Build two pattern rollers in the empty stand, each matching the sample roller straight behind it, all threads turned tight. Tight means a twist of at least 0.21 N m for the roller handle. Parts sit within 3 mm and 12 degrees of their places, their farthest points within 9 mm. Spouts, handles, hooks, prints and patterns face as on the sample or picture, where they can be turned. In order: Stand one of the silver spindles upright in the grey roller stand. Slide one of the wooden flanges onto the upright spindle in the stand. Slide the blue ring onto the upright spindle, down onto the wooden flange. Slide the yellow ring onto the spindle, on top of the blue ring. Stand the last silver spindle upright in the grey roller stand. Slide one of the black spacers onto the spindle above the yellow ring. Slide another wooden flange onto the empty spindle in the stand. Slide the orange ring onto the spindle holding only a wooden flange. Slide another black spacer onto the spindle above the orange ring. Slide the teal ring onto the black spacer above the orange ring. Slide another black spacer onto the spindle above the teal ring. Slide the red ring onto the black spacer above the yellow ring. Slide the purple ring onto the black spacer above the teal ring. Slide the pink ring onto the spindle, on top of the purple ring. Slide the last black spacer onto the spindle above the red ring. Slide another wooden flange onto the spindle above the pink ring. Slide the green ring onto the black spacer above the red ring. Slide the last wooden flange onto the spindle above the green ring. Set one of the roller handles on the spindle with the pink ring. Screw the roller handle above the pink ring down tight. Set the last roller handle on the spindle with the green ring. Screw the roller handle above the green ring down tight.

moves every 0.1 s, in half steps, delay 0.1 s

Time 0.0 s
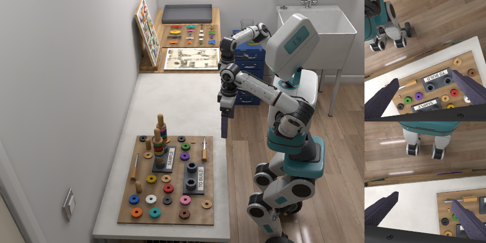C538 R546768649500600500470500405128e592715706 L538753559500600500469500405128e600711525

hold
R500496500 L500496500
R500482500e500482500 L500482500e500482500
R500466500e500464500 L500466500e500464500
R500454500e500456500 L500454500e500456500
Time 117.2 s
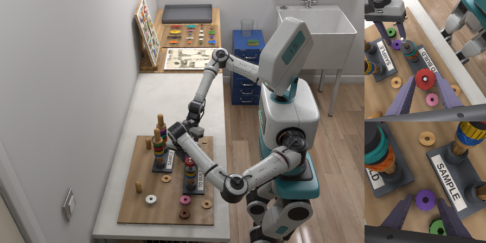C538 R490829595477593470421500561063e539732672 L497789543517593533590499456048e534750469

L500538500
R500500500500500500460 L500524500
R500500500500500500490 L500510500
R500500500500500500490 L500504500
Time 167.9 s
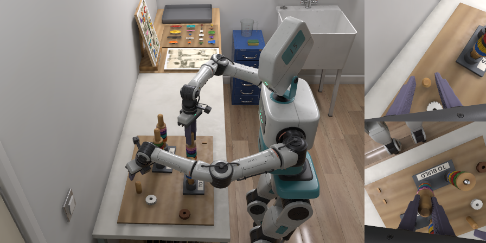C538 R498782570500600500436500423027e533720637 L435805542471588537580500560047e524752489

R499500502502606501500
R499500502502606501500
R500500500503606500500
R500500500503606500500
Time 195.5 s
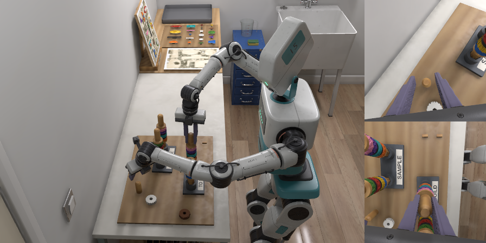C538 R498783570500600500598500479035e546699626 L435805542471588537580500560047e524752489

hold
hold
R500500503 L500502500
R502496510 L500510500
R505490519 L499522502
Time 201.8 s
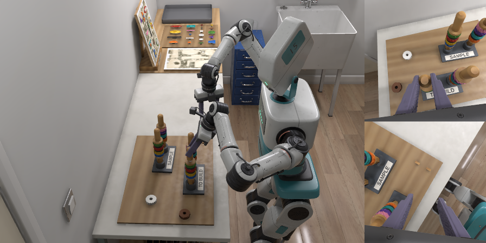C538 R520777604500600500595500530059e562691664 L494774543454588506514500599026e539731466

L500510500
hold
hold
hold
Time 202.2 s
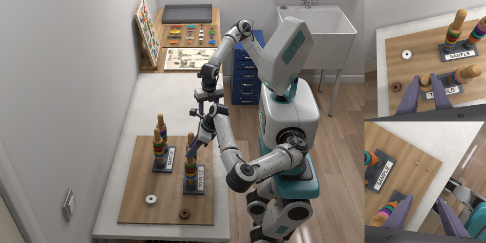C538 R520777604500600500595500530059e562691664 L495776543454588506514500599026e539731466

L500502500500500500518
hold
hold
hold
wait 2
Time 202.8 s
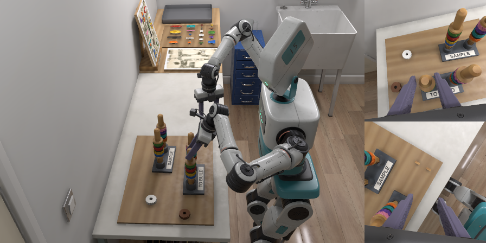C538 R520777604500600500595500530059e562691664 L495776543454588506514500599044e539732466

L500500500500500497500
L500500500499500494500
L500504500498500490500
L503508500497500485500
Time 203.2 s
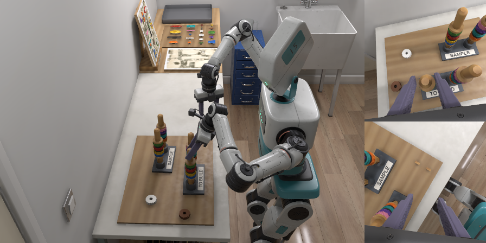C538 R520777604500600500595500530059e562691664 L495776543456590506514500599044e539732466

L503510500496500476500
L503512500496500471500
L504512501496500468500
L506514499496500468500
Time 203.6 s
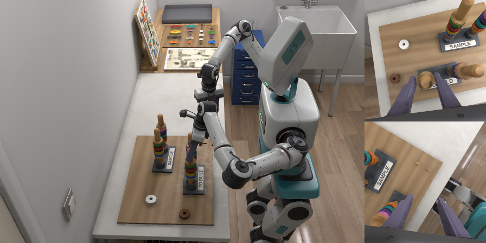C538 R520777604500600500595500530059e562691664 L495779543474597504514500599044e536732470

L504512498494500469497
L503510500495500475500
L502508501497500482500
L501506498497500487500
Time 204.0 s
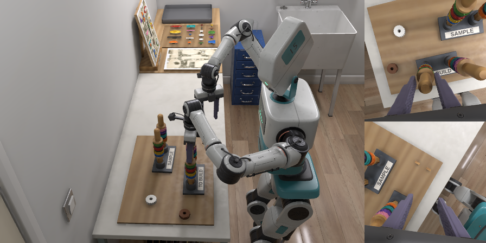C538 R520777604500600500595500530059e562691664 L496781543497600500514500599041e531732477

hold
L500502500500500497500
hold
L500500500500500500460
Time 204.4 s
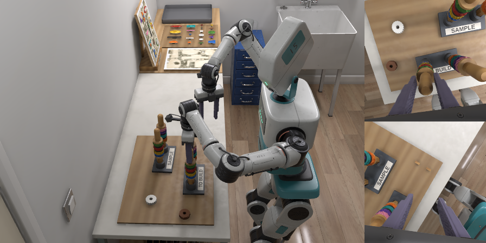C538 R520777604500600500595500530059e562691664 L496782543501600500514500599041e530733478

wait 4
L500500500
hold
L500502500
hold
hold
L500502500500544500500e501498498
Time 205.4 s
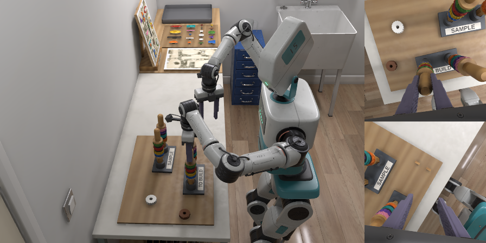C538 R520777604500600500595500530059e562691664 L496782543500600500514500599027e530733478

L500502500500588500500e503488500
L500502500500602500500e504486498
L500502500500604500500
L498502499500604500500
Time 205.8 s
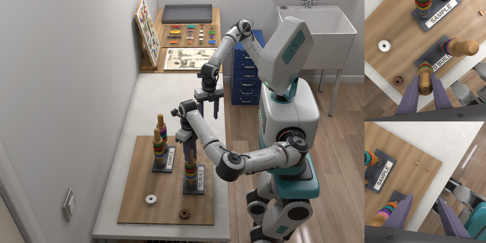C538 R520777604500600500595500530059e562691664 L496782543500600500568500573027e531731478

L498502499500604500500
L500502500500604500500e500502500
L500502500500604500500e504488498
L498502499500604500500
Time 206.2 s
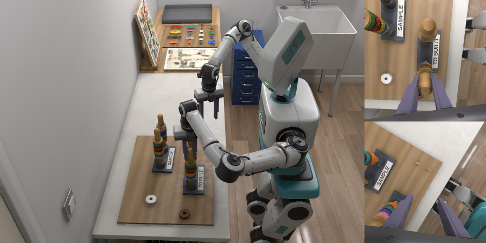C538 R520777604500600500595500530059e562691664 L496782543500600500600500503027e531732478

L498502499500604500500
L498502499500604500500
L500502500499604502500e499504502
L500502500499604502500e504486498
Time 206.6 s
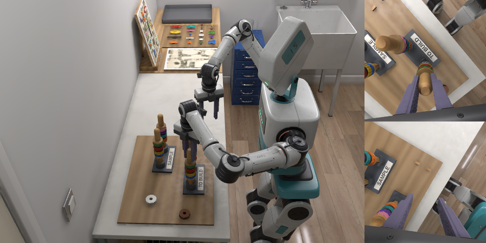C538 R520777604500600500595500530059e562691664 L496782543500600500573500431027e530733478

L498502499499604502500
L498502499500604500500e500500500
L498502499500604500500
L497502500499604502500
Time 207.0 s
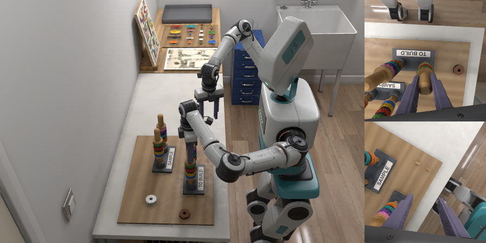C538 R520777604500600500595500530059e562691664 L497782543500600500503500400027e531732478

L499502502499604502500
L498502499499604502500
L498502499499598502500
L498502499500560500500
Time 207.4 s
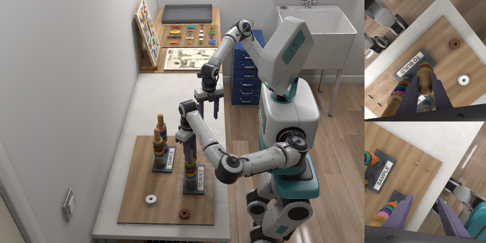C538 R520777604500600500595500530059e562691664 L497782543500600500432500427027e530734479

L499502502500520500500
hold
L499502502499500502500
hold
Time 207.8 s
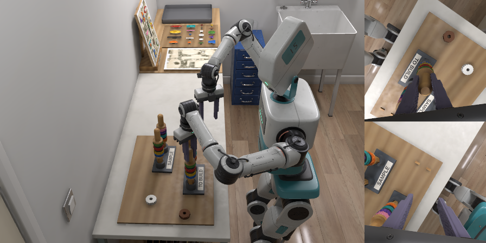C538 R520777604500600500595500530059e562691664 L496782543500600500420500440027e530735479

L498502499500500500510
hold
hold
hold
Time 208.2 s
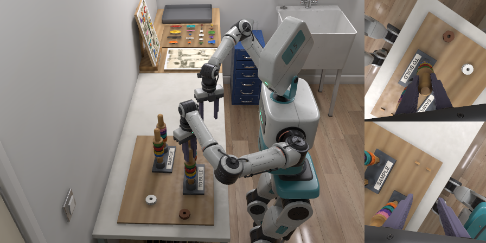C538 R520777604500600500595500530059e562691664 L496782542501600500420501441028e530735479

hold
hold
L502498501500492503500e504492495
L502498501500454503500
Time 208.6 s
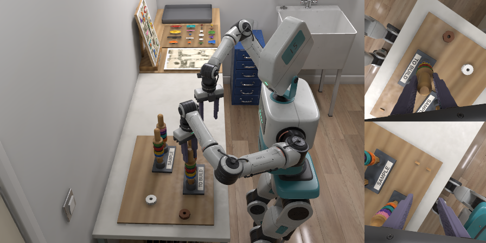C538 R520777604500600500595500530059e562691664 L496782542500600500420500440037e530735479

L500500500500412500500
L500500500501394498500
L499500502501392498500
L500500500500390500500e505486497
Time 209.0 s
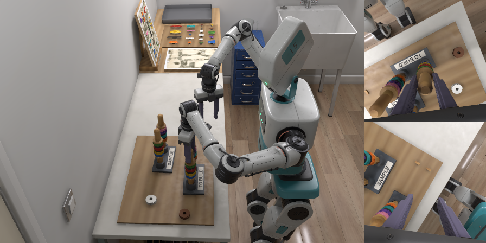C538 R520777604500600500595500530059e562691664 L496782543500600500482500402037e530733478

L500500500500390500500
L500498500500390500500
L498500499500390500500
L500500500500392500500e504488498
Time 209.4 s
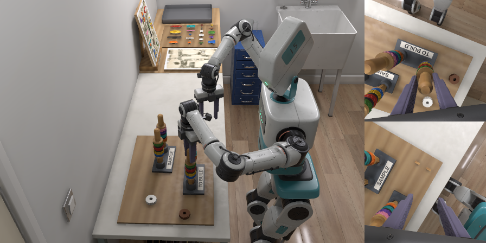C538 R520777604500600500595500530059e562691664 L496782543500600500552500415037e531731478

L500500500502392501500
L500500500502390501500
L500500500500390500500e504484501
L500500500500390500500
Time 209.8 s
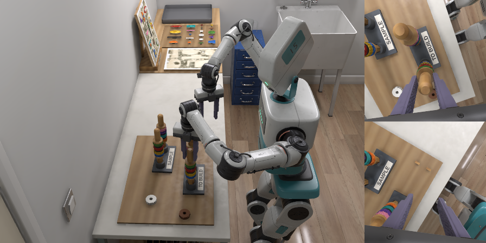C538 R520777604500600500595500530059e562691664 L496782543500600500600500490037e532728478

L500500500500392500500
L500500500500392500500
L500500500502390501500
L500500500502390501500e507484498
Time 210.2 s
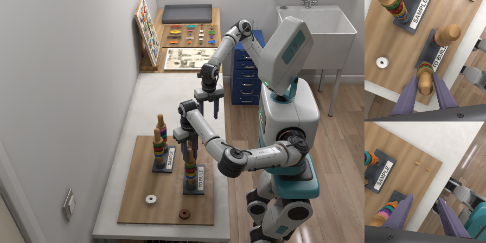C538 R520777604500600500595500530059e562691664 L496782543500600500581500559037e533726478

L500500500500390500500
L500500500500390500500
L500500500500392500500
L500498500500392500500e507478504
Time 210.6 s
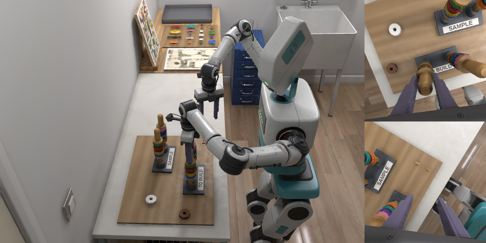C538 R520777604500600500595500530059e562691664 L496782543500600500511500599037e534723478

L500500500500390500500
L500500500500390500500
L500500500500392500500
L500500500500392500500
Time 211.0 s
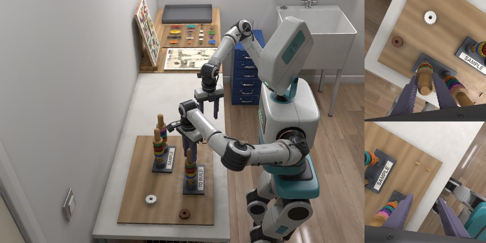C538 R520777604500600500595500530059e562691664 L496782543500600500428500569037e535718479

L500500500500390500500
L500500500500390500500e509476505
L500500500500398500463
L500500500500432500500
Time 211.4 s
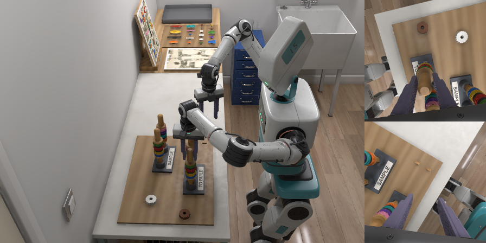C538 R520777604500600500595500530059e562691664 L496782543500600500400500504037e537715479

L500500500500468500500
L500500500500494500500
L500500500500510500500
L500500500500526500500
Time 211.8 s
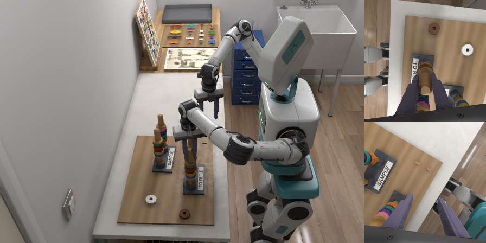C538 R520777604500600500595500530059e562691664 L496782543500600500401500483027e537713480

L500500500500542500500
L500500500500568500500
L500500500500592500500
L500500500500604500500
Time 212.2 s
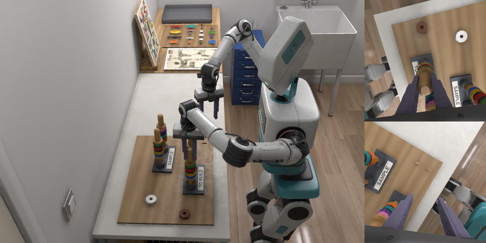C538 R520777604500600500595500530059e562691664 L496782543500600500406500533027e536716479

L500500500500606500500
L500500500500606500500e497512497
L500500500500608500500
L500500500499608502500
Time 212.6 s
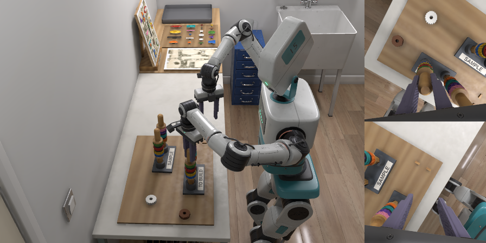C538 R520777604500600500595500530059e562691664 L496782543500600500450500586027e535719479

L500500500500606500500
L498500499500606500500
L498500499500606500500
L500500500499606502500e497508500
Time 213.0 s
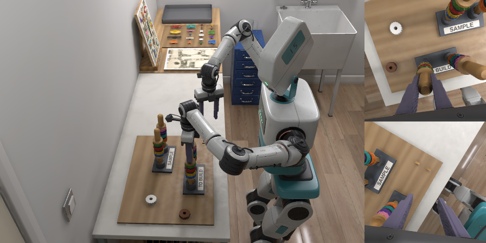C538 R520777604500600500595500530059e562691664 L496782543501600500527500596027e534723478

L500500500499606502500
L500500500500608500500
L498500499500608500500
L498500499500606500500
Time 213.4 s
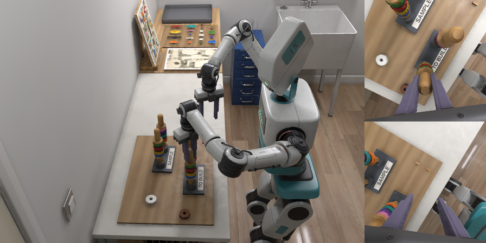C538 R520777604500600500595500530059e562691664 L496782543500600500588500547027e533726478

L500500500500606500500e497508500
L500500500499606502500
L500500500499606502500
L500500500500606500500
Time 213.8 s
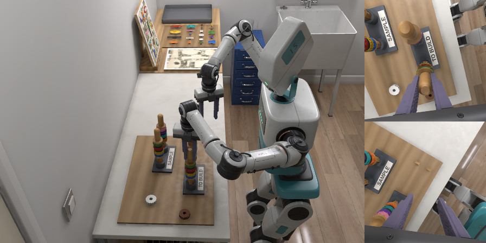C538 R520777604500600500595500530059e562691664 L497782543500600500595500469027e532728478

L498500499500608500500
L500500500500608500500e497508500
L500500500500606500500
L500500500500606500500
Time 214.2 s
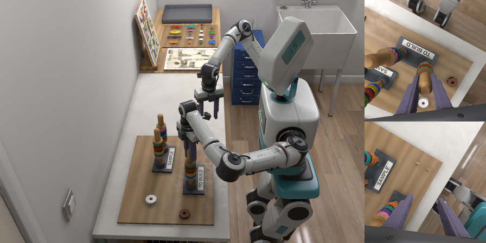C538 R520777604500600500595500530059e562691664 L496782543500600500543500410027e531731478

L500500500500606500500
L500500500500606500500e499504502
L500500500500608500500
L500500500500608500500
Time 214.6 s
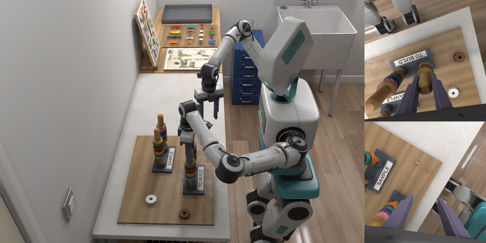C538 R520777604500600500595500530059e562691664 L496782543500600500465500406027e530733478

L500500500500600500500
L500500500500562500500
hold
hold
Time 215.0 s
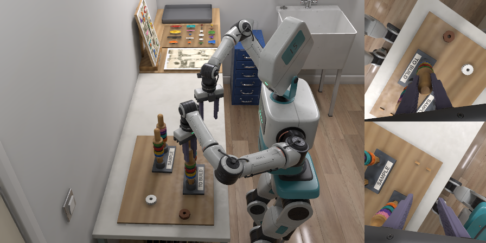C538 R520777604500600500595500530059e562691664 L496782543500600500420500441027e530735479

hold
L500500500500500500510
hold
hold
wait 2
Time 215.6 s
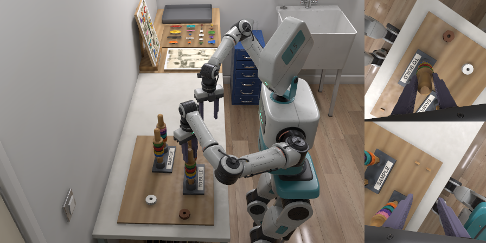C538 R520777604500600500595500530059e562691664 L496782543500600500420500441037e530735478

hold
L500500500500476500500
L500500500500432500500
L500500500500402500500e504484498
L500500500500392500500
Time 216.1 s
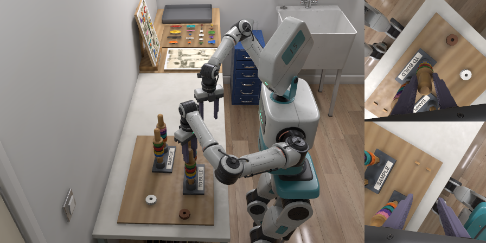C538 R520777604500600500595500530059e562691664 L496782543500600500436500423037e530735478

L500500500500390500500
L500500500500390500500
L500500500500390500500
L500500500500390500500
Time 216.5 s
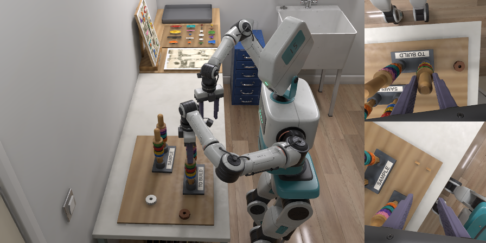C538 R520777604500600500595500530059e562691664 L496782543500600500523500403037e531732478

L500500500500390500500e504486498
L500500500500392500500
L500500500500392500500
L500500500502390501500
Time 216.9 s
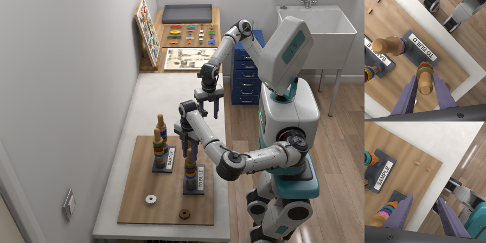C538 R520777604500600500595500530059e562691664 L496782543500600500581500442037e531730478

L500500500502390501500e507484498
L500500500500390500500
L500498500500390500500
L500500500500392500500
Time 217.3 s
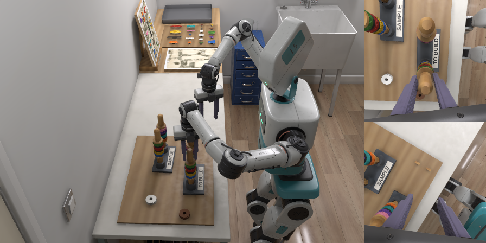C538 R520777604500600500595500530059e562691664 L496782543500600500598500521037e532727478

L500500500500392500500
L500500500500390500500e506484499
L500500500500390500500
L500500500502390501500
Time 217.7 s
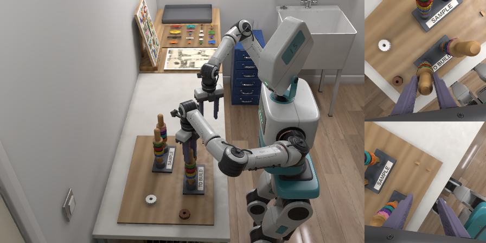C538 R520777604500600500595500530059e562691664 L496782543500600500551500586037e533724478

L500500500500390500500
L500498500500390500500e507480504
L500500500500392500500
L500500500500392500500
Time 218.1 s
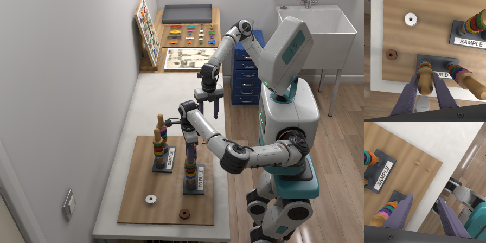C538 R520777604500600500595500530059e562691664 L496782543500600500471500596037e535721478

L500500500500390500500
L500500500500390500500
L500500500500392500500e508478506
L500500500500392500500
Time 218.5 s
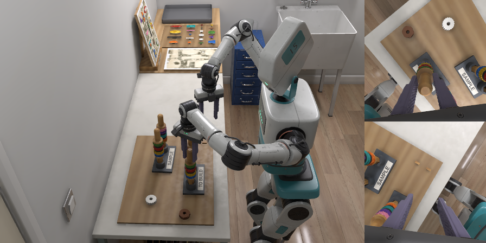C538 R520777604500600500595500530059e562691664 L496782543500600500410500543037e536718479

L500500500500412500463
L500500500500450500500
hold
L500500500500502500500
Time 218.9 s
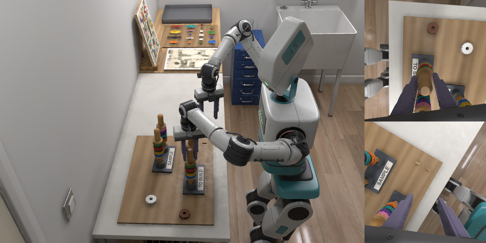C538 R520777604500600500595500530059e562691664 L496782543500600500401500483037e537714480

L500500500500518500500
L500500500500532500500
L500500500500554500500
L500500500500582500500
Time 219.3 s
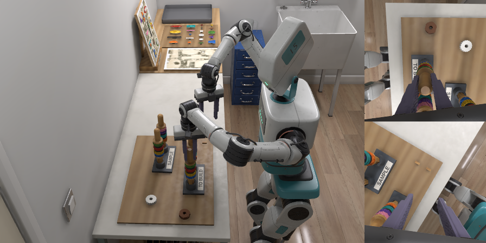C538 R520777604500600500595500530059e562691664 L496782543500600500400500500027e537715479

L500500500500600500500
L500500500500606500500e494512498
L500500500500606500500
L500500500500606500500
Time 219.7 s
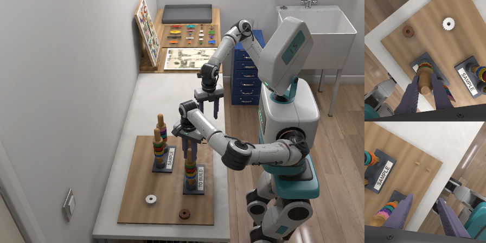C538 R520777604500600500595500530059e562691664 L496782543500600500420500560027e536718479

L500500500500606500500
L500500500500608500500
L500500500499608502500
L500500500499606502500e496508502
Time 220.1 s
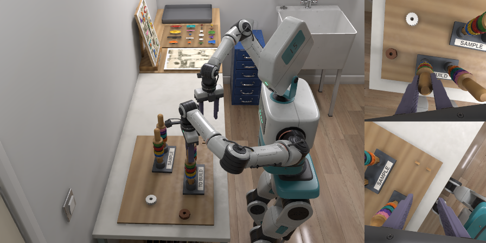C538 R520777604500600500595500530059e562691664 L496782543500600500488500599027e534722478

L498500499500606500500
L498500499500606500500
L500500500499606502500
L500500500499606502500
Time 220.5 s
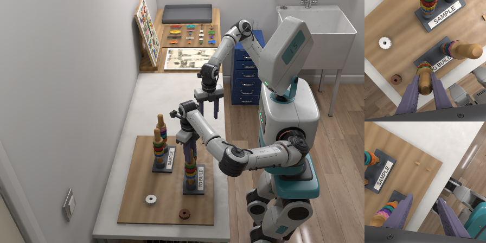C538 R520777604500600500595500530059e562691664 L496782543500600500570500571027e533726478

L498500499500608500500
L498500499500608500500e497508500
L500500500499606502500
L500500500499606502500
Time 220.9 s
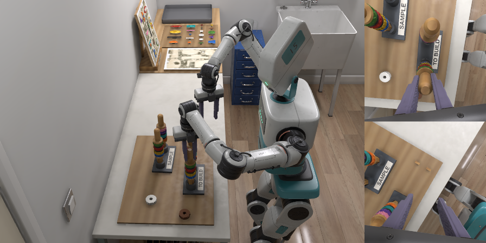C538 R520777604500600500595500530059e562691664 L496782543501600500600499508027e532728478

L498500499500606500500
L498500499500606500500
L500500500499608502500e498508499
L500500500499608502500
